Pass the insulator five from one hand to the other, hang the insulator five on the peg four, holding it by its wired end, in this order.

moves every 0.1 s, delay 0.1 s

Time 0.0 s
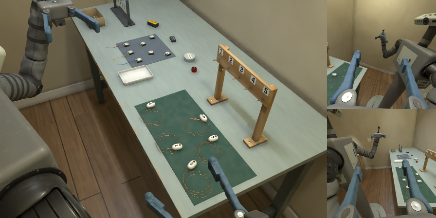C544 R508617325448507585585496552124e503687264 L439601430556507417418489444124e373670457

hold
R502501506
R504504515499500499500
R508507529498500499500
R511511543496501498500
R514514553495501497500
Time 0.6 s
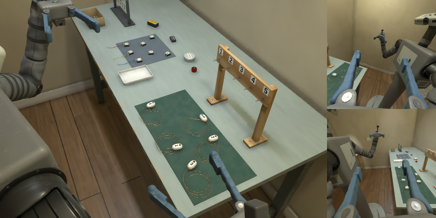C544 R510619330448509585585496552124e504686265 L439601430556507417418489444124e373670457

R516517560494502496500e518494516
R517518563494502496500e520493519
R517519564493502495500e522492521
R517520564493502495500e523490522
R517521564492503495460e523489524
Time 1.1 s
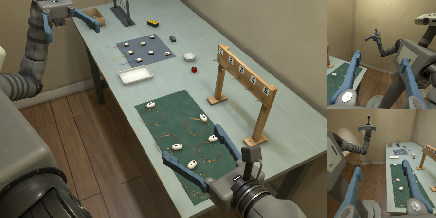C544 R516626355450519584585496552124e512684271 L439601430556507417418489444124e373670457

R517521564492503495460
R517522564492503495460
R517523563492503494500
R517524563492503494460e520487534
R517525563492503494460e519487537
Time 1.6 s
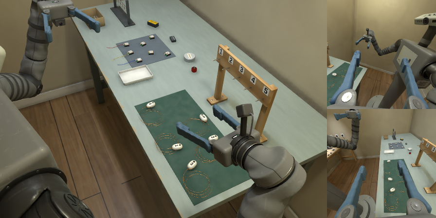C544 R523635382453532582586496551084e522678282 L439601430556507417418489444124e373670457

R517526563491503494462e517486540
R517528562491503494500e516485540
R516529561490503493500e514484541
R516531561490503493500e512483542
R515532560490503493500e510483544
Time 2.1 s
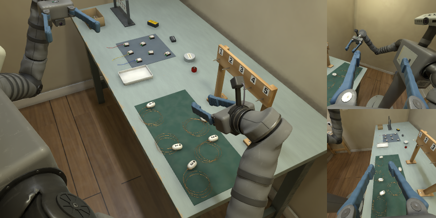C544 R529646407458546578587495549042e529672298 L439601430556507417418489444124e373670457

R515534559489503493500e507482544
R515536558489503492500e505482545
R514539556488503492500e502481546
R514542555488503491500e499481547
R513545552487503491500e497481547
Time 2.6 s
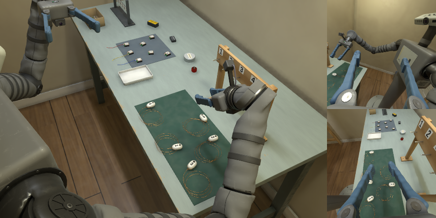C544 R535661431466562571588494548042e532664316 L439601430556507417418489444124e373670457

R512547550486503490500e493480548
R510551545485503490500e492480547
R509555541484503489500e492477544
R507556534485504489500e492476539
R506555527486504489500e491479535
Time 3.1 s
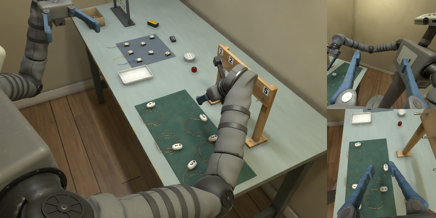C544 R539681450477579557588492547042e529656336 L439601430556507417418489444124e373670457

R504548518488503491500
R502539512491502494500
R501525506495502496500
R500514503
hold
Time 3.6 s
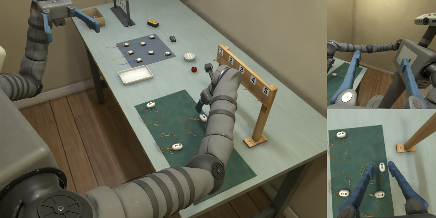C544 R540698457486588546589490545042e525650347 L439601430556507417418489444124e373670457

hold
hold
R499501501500500500495
R499506504
R498513508
R498522510
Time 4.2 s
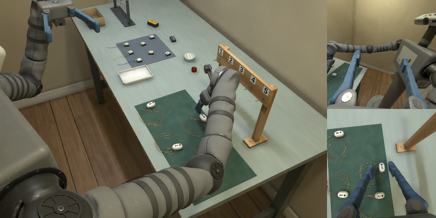C544 R540699457487588546589490545042e525650348 L439601430556507417418489444124e373670457

R498527509e491501510
R499529507500501500500
R499527505
R500523503
R500519501
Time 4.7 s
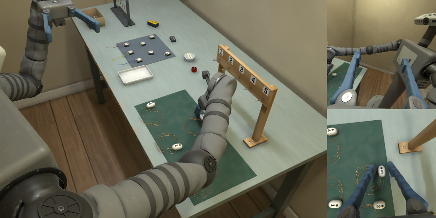C544 R540709461487588545589490545037e521651352 L439601430556507417418489444124e373670457

R500513500
R500508500
hold
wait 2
R500503500500500500476
hold
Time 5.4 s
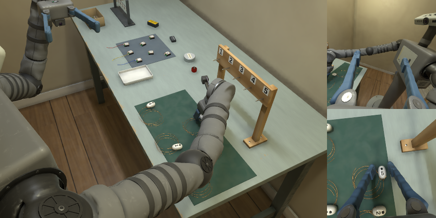C544 R540714461487588546589490544037e519652353 L439601430556507417418489444124e373670457

hold
hold
hold
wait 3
R499498500 L502502500
R497492499 L506506501
